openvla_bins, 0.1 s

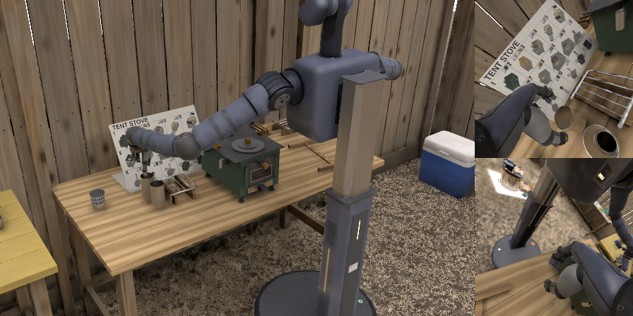R 342 -202 2154, 1 89 45, -27 43 -86, 32, tips 15 23 124, 24 70 125, 6 70 125, -10 40 66, -22 39 59. L -372 41 2027, 0 89 46, 10 46 -88, 72, tips 15 -3 124, 23 -91 125, 7 -90 125, -10 -40 66, -22 -39 60. Base. Camera 1836, 1 -89 -46

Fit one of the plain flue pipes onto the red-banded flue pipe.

128 128 128 128 128 128 85 128 128 128 128 128 128 128 128 128 128 128 128 128 128 128 128 134 130 128 128 128 193 128 128 128 128 128 128 128 128 128 128 128 128 128 128 128 128 128 128
